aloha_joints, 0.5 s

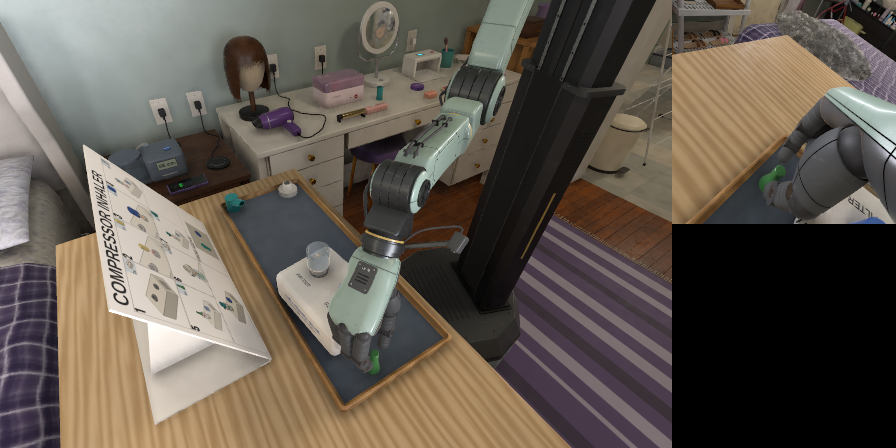R joints -46 32 61 6 -55 7, 547 545 59, -11 14 -98, 77 64 0, 14, tips 20 33 149, 21 79 150, 8 52 90, -13 48 80. Torso joints 778. Camera 659 808 574, -14 -74 -66, -98 19 0
[-0.797, 0.552, 1.066, 0.098, -0.955, 0.131, 0.12, 0.020, 0.033, 0.149, 0.021, 0.079, 0.150, 0.008, 0.052, 0.090, -0.013, 0.048, 0.080, 0.778]

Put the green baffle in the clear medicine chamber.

[-0.796, 0.551, 1.067, 0.099, -0.955, 0.130, 0.04, 0.020, 0.041, 0.149, 0.021, 0.074, 0.150, 0.007, 0.052, 0.090, -0.013, 0.049, 0.079, 0.778]
